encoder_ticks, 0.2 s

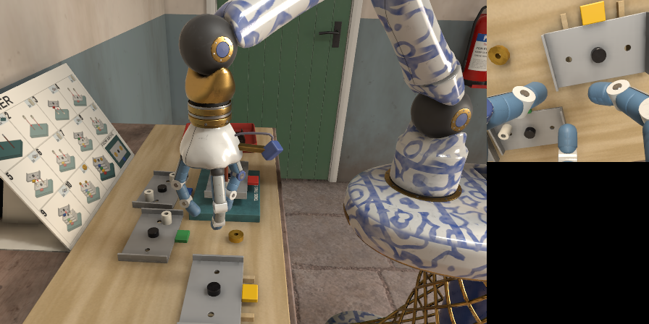R joints -22 32 13 84 -7 65 -13, 502 262 150, 0 0 -100, 66 75 0, 40, tips 0 -29 147, 24 14 147, -24 14 147. Torso joints 526. Base. Camera 440 758 487, 3 -89 -45, -100 -4 2
1802,2408,2197,3003,1963,2792,1905,40,0,-29,147,24,14,147,-24,14,147,526,0,0,2048

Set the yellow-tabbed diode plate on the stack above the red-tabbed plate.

1768,2464,2210,2992,1940,2745,1890,41,0,-29,147,24,14,147,-24,14,147,526,0,0,2048
